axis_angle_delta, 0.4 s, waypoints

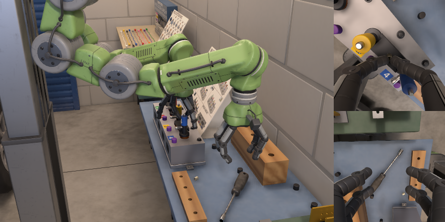R 456 -333 198, 0 1 -100, -100 0 0, 55, tips 18 -36 146, 18 35 146, -18 36 146, -18 -36 146. L 374 25 143, 0 0 -100, 71 -70 0, 1, tips 18 8 146, 18 -9 146, -18 -74 147, -18 74 147. Base. Camera 131 -1096 682, 16 90 -41, 98 -18 -2

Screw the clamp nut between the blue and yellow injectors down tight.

right position: -0.1 0.0 0.0; rotation: -0.94 -0.33 -0.04 0.1; gripper: 5.5; thumb: 0.0 0.0 0.0; index: 0.0 0.0 0.0; middle: 0.0 0.1 0.0; ring: 0.0 0.0 0.0
left position: 1.5 -0.4 0.0; rotation: 0.00 0.00 1.00 54.7; gripper: 0.2; thumb: 0.0 0.1 0.0; index: 0.0 0.0 0.0; middle: 0.0 0.1 0.0; ring: 0.0 -0.1 0.0
base: 0.0 0.0 0.0
